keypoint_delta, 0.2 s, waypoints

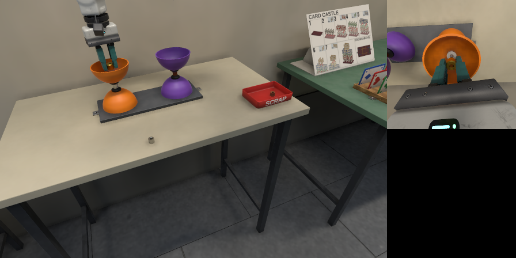R -291 294 747, 0 100 0, -87 0 -50, 24. Base. Camera 461, -3 61 79, 100 5 0

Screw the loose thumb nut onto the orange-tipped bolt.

R500507499480501489521501513 B500500500
